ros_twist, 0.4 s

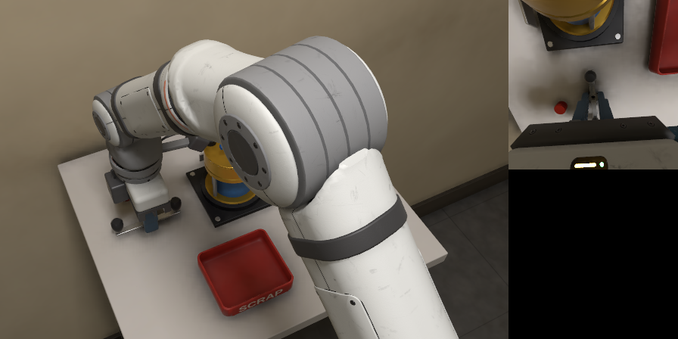R 622 116 14, 0 0 -100, -100 0 0, 17. Camera 92 220 763, 56 -30 -77, -44 -90 3

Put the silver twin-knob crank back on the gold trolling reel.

twist: {linear: {x: 0.001, y: -0.002, z: 0.116}, angular: {x: 0.00, y: 0.00, z: 0.00}}
gripper: {position: 0.000}
